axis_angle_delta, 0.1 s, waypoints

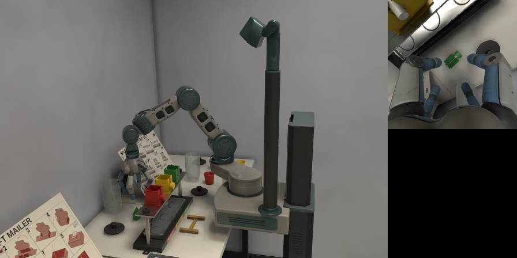R 538 81 134, 0 0 -100, 98 20 0, 72, tips 0 -45 158, 58 0 158, 0 46 158, -58 0 157. Base. Camera -183 1470 851, 29 -92 -28, -96 -29 -4

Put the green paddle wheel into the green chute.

position: 0.2 0.0 -6.1; rotation: 0.19 -0.32 0.93 1.7; gripper: 7.1; thumb: 0.0 0.0 0.0; index: 0.0 0.0 0.0; middle: 0.0 -0.1 0.0; ring: 0.0 0.0 0.0
base: 0.0 0.0 -0.1
